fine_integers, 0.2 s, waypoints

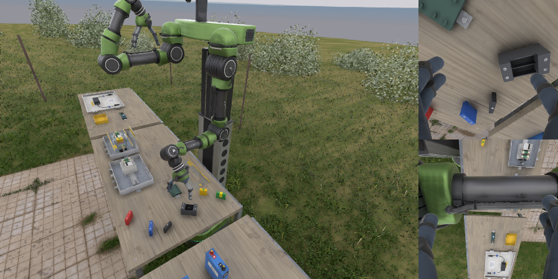R 241 -241 1632, 0 0 -100, 100 0 0, 126, tips 0 -75 146, 12 74 147, -12 74 147. L 409 304 984, 11 3 -99, -38 93 -1, 109, tips 0 64 146, 12 -62 147, -12 -62 147. Base. Camera 814 943 1800, -58 -62 -54, -75 66 4
24055,-24059,163248,-22205,-22204,17,12610,0,-7485,14559,1151,7362,14675,-1152,7362,14675,40884,30353,98398,-5813,29747,200,10878,0,6374,14552,1152,-6210,14668,-1152,-6217,14691,0,0,0

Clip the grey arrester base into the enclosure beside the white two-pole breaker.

24151,-24071,163233,-22212,-22212,14,12610,0,-7483,14560,1152,7360,14675,-1151,7360,14675,39339,37059,97398,-11258,28021,829,10877,0,6355,14542,1151,-6305,14648,-1152,-6309,14671,-29,23,0
